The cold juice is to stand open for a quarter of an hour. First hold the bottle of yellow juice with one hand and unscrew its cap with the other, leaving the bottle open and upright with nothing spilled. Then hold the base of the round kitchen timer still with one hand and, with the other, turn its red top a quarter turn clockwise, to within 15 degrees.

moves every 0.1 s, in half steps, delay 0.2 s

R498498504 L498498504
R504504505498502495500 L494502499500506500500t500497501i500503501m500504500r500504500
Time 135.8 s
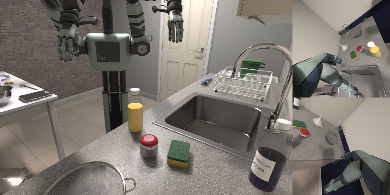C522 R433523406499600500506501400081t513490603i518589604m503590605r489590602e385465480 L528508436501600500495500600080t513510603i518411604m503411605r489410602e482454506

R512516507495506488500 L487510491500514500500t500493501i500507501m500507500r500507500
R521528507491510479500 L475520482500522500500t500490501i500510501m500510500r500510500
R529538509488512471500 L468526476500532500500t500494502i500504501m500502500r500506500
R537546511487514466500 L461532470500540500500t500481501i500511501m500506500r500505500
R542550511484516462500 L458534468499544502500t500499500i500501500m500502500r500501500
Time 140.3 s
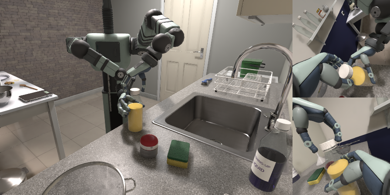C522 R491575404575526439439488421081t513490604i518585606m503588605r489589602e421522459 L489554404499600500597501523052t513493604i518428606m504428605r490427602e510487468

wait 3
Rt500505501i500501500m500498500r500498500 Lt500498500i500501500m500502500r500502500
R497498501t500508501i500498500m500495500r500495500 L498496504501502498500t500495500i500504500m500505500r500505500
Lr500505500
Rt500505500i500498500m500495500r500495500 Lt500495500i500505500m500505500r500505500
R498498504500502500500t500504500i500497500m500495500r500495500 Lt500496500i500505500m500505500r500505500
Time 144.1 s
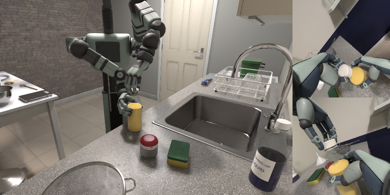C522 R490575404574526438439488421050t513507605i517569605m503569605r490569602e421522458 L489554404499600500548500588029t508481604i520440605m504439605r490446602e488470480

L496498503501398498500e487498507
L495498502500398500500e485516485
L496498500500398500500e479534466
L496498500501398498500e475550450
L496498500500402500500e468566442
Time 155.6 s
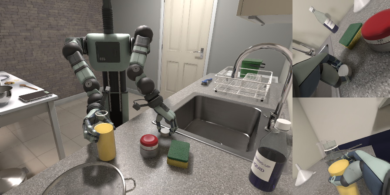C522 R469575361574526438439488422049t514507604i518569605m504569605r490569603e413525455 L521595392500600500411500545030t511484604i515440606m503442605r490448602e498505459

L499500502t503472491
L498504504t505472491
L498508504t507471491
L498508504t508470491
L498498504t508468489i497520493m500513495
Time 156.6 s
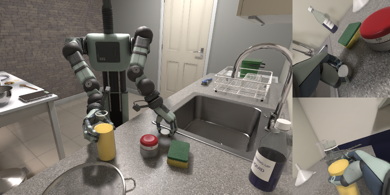C522 R468575361574526438439488422049t514507604i518569605m504569605r490569603e413525455 L521596392500600500411500545030t511484604i517441605m503442605r490448602e498506459

Rt501535492i499480496m500489498 Lt504468489i500520493m501511496
Rt500516498i500491499m500495499r500497500 Lt502485497i499509498m500505499
Rt501500500i501500500m501500500r501500500 L496498503500498500500t500501500i499500500m499500500
R498498504500498500500t500499500i500501500m500501500r500501500 Li499499500r500499500
Ri500501500m500501500r500501500 L498498504i499499500m500499500
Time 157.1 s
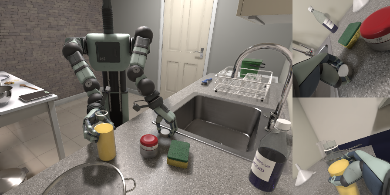C522 R469575361574526438439488422050t514507604i517569605m503569605r490569602e413525455 L521596392500600500411500545030t512484604i518441606m504442605r490448602e498506459

Rt500502500i500501500m500501500r500501500 L497498505t500500499i499499500m501499500r500498500
Rt500501500i500501500m500502500r500502500 Lt500501500i499498500m501498500r500497500
Rt500498500i500505500m500505500r500506500 L497488505t500505499i499495499m501494499r500493500
R497498505t500495500i500509500m500509500r500510499 L498476504t501506500i500490499m500490499r500490500
R486498513t499492500i500512500m500511500r500511499 L496460498500506500500t501506500i501490500m500489500r500485500
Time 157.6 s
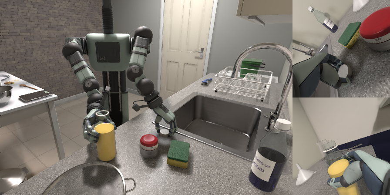C522 R469575361575526439440488421058t514502604i518572605m504572605r490571603e413525455 L520596392500600500411500545035t512487604i517439606m503440606r490446602e497506459

R473498524500502500500t499492500i500509500m500511500r500510500 L494452494500512500500t501507500i501490500m500489500r500485500
R459498539t499492500i500508499m500510500r500509500 L489446483500524500500t500508500i501491500m500490500r500486500
R448500551t500494499 L484444466500542500500t500509500i500490500m500489500r500487500
R462508566501502498500t500497499r500504500 L479450455500556500500t500510500i500489500m500489500r500488499
R494520579503506499500 L473460449499562502500t500510499i500489499m500489500r500488499
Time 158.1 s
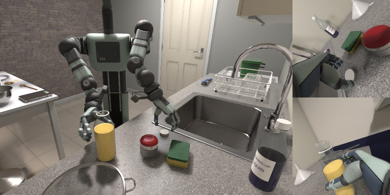C522 R462575368574526438439488422081t513491604i518588605m503588606r490587602e406516453 L518584388500600501418500557062t512498604i518423605m503423605r490425603e498496462

R529528581504510500500 L468472449499562502500t500508499i500494499
R552532577506510501500 L467480451499558502500
R556532569506510501500 L466488457500552500500
R551528561504510500500 L467490464498546499500
R542522552503508499500 L472490472497538501500
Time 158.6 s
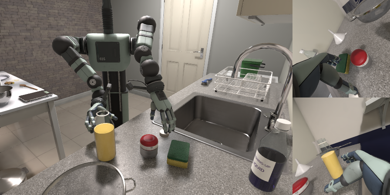C522 R466582388569529434433491426081t513489603i518588605m503590606r490590602e405523453 L510576374500600501462500592080t512510603i518411604m503411605r490411602e502496462

R534518543503506499500 L477490479499530502500
R525514534 L481494485500522500500
R517508523502502501500 L485496490500516500500
R509504514 L489496494500510500500
hold
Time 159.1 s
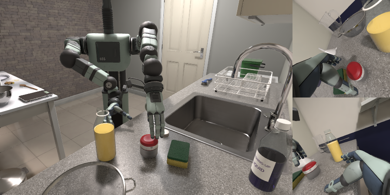C522 R477588399565531431429493430081t513489603i518588605m503590606r490590602e410534455 L504574367500600500491500600080t512511603i518411604m503411605r490411602e503502460

R498498504
R498498504 L498498504
hold
hold
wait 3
L495496504
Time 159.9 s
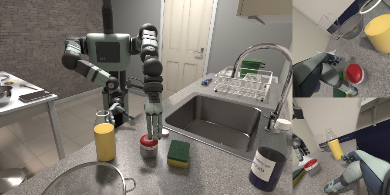C522 R478588400565531431429493430081t513489603i518588605m503590606r490590602e410535455 L504574366500600500494500600080t512511603i518411604m503411605r490411602e503503460

hold
hold
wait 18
L496516503t500494501i500501500m500502500r500502500
L495532502i500505501m500505500r500506500
L496540500t500495501i500505501m500505500
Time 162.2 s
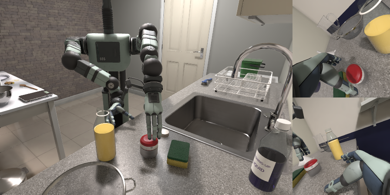C522 R478588400565531431429493430081t513489603i518588605m503590606r490590602e410535455 L503574366500600500494500600080t512510603i518411604m503411605r490411602e503503460

L497542501t500495501m500501500
L498534504t500499500m500502500
L498520504
L497510505
L497502505t500501500
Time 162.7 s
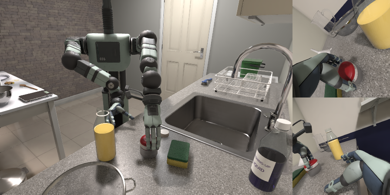C522 R478588400565531431429493430081t513489603i518588605m503590606r490590602e410535455 L503585365500600500494500600074t513503604i518417605m503416605r490417602e502511458

hold
L498498504
hold
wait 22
L497498505500502500500t500498500i500501500m500502500r500503500
Lt500494500i500504500m500505500r500506500
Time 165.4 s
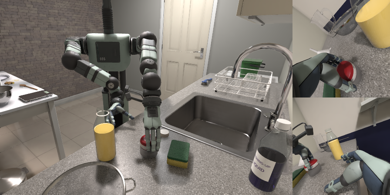C522 R478588400565531431429493430081t513489603i518588605m503590606r490590602e410535455 L503586365500600500494500600075t513504604i518417605m503417605r490417602e502511458

Li500504500m500505500r500506500
Lt500495500i500504500m500505500r500506500
L498498504t500495500i500504500m500505500r500506500
Lt500495500i500504500m500505500r500506500
Lt500495500i500504500m500505500r500506500
